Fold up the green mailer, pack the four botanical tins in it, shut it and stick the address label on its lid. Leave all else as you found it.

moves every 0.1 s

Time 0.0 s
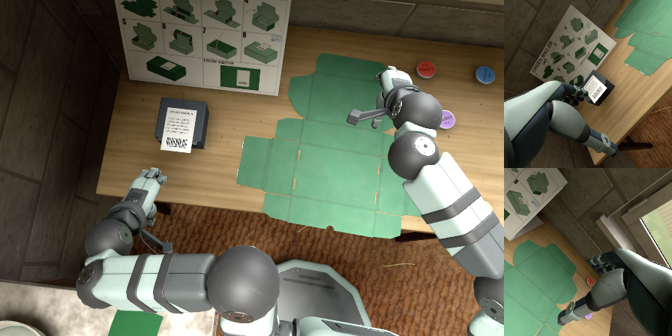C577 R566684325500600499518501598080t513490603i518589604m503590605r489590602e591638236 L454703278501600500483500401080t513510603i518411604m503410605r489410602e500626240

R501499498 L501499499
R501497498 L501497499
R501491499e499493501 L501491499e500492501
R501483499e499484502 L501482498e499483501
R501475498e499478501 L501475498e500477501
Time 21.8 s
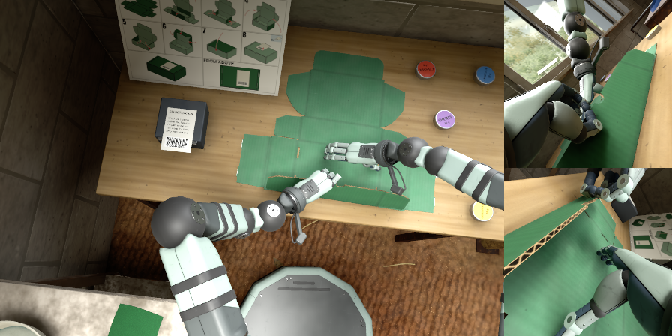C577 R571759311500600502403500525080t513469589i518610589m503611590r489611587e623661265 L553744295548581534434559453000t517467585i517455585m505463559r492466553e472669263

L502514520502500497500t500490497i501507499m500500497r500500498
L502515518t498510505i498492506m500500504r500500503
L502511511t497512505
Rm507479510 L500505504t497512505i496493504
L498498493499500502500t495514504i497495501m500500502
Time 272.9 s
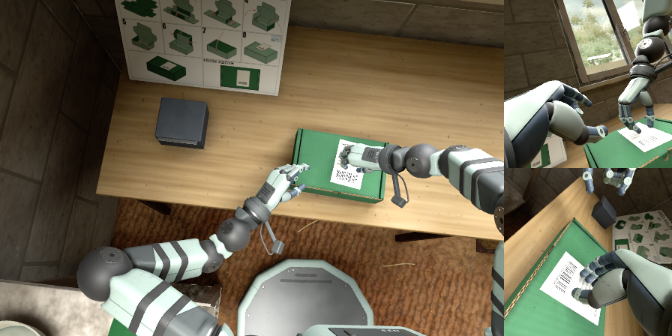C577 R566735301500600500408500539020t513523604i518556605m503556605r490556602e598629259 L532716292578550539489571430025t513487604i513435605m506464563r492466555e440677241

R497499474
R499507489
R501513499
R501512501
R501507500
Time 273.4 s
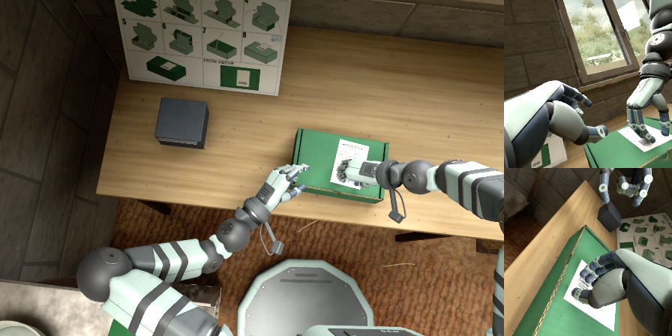C577 R565738294501600500408501539020t513523604i518556605m503556605r490556602e598629260 L532716292578550539489571430025t513487604i513435605m506464563r492466555e440676241

R502500498t500498500i500503500m500503500r500502500
R503488498m500504501
R505475498t500497501i500504501m500504501
R513470498t500497500i500503500m500503500r500502500
R523475495t500498500m500501500
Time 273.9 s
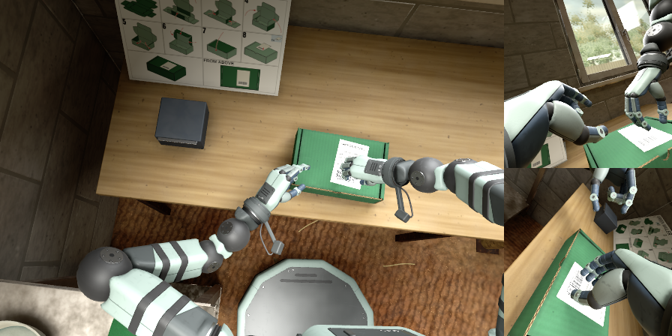C577 R567731294501600500408500539026t512520605i518559606m503559606r490558602e600623255 L532716292578550539489571430025t513487604i513435605m506464563r492466555e440677241

R530482494t500497500i500502500m500502500r500504500
R533486495t500498500i500501500m500501500r500502500
R534488495t500496500i500503500m500504500r500504500
R535489494t500499500i500501500m500501500r500501500
R534489494t500496500i500504500m500504500r500504500
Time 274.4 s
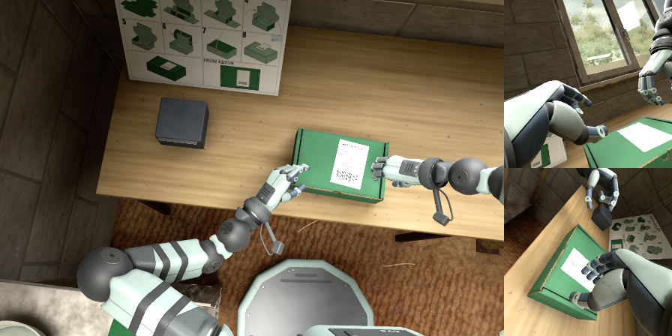C577 R583723292500600500408500539033t512516604i518562605m503563605r490563602e610617251 L532716292578550539489571430025t513487604i513435605m506464563r492466555e440677241

R532490494
R521493496i500503500
hold
hold
hold
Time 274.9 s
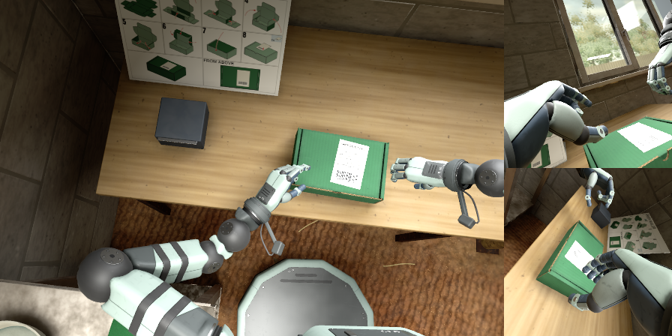C577 R592720291500600500408500539039t512514604i518565605m503565605r490566602e616615248 L532716292577550539489571430025t513487604i513435605m506464563r492466555e440676241

hold
hold
R501497499 L501497499
R501491499e500493501 L501491499e500492500
R501482499e500484501 L501482499e500483500
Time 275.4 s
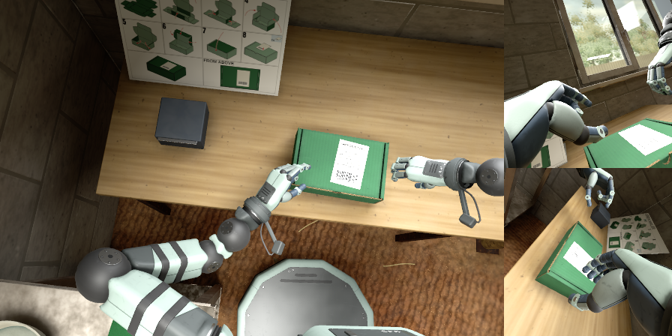C577 R592718291500600500408500539039t512514604i518565605m503565605r490566602e615614248 L532714292578550539489571430025t513487604i513435605m506464563r492466555e440675241

R501476499e500478500 L500475499e500477500
R501474498e500477498 L500473499e499475499
R501476498e500479500 L501476499e500477500
R500480499e500481503 L501480499e501480502
R500487500e501486506 L501487499e503484504
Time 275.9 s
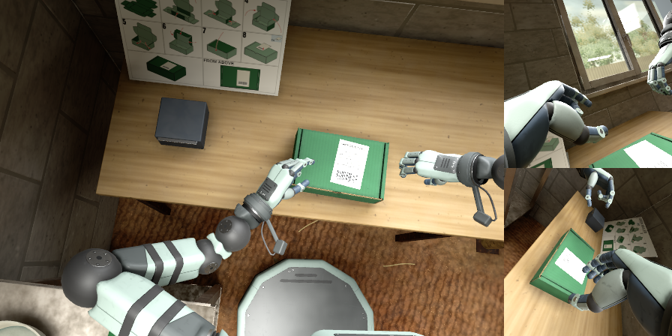C577 R592706290500600500408500539039t512514604i518565605m503565605r490566602e615602247 L532702292577550539489571430025t513487604i513435605m506464563r492466555e439664240

Re501493505
R501499499
hold
hold
hold
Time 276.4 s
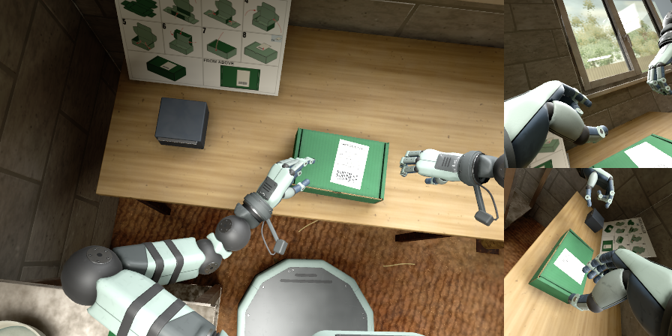C577 R592705291500600500408500539039t512514604i518565605m503565605r490566602e616600248 L532701292577550539489571430025t513487604i513435605m506464563r492466555e440662241

hold
hold
hold
hold
hold
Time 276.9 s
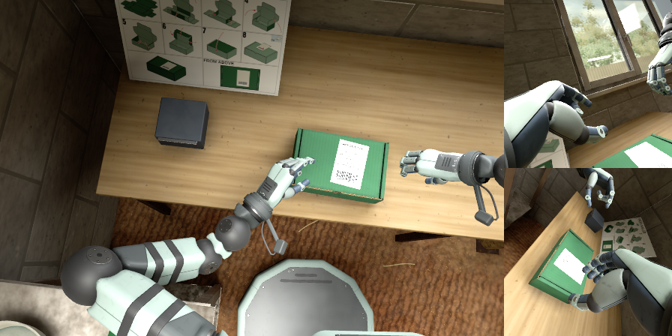C577 R592705291500600500408500539039t512514604i518565605m503565605r490566602e616600248 L532701292577550539489571430025t513487604i513435605m506464563r492466555e440662241

hold
hold
hold
hold
hold
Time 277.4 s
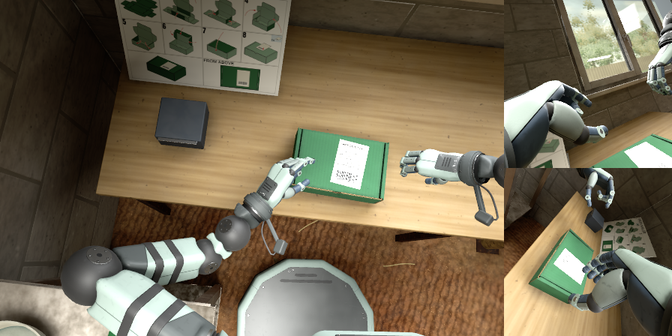C577 R592705291500600500408500539039t512514604i518565605m503565605r490566602e616600248 L532701292577550539489571430025t513487604i513435605m506464563r492466555e440662241

done
